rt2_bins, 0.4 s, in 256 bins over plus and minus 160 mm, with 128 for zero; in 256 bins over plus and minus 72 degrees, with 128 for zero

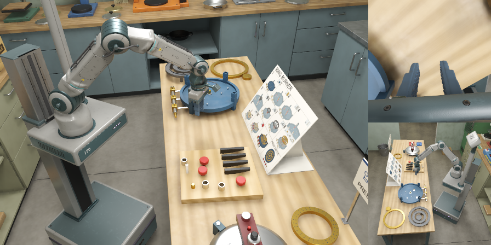R 518 312 126, 0 1 -100, 2 -100 -1, 31. Base. Camera 1044 -694 922, -41 68 -60, 87 49 -5

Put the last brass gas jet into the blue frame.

0 164 45 124 128 128 155 184 128 128 128
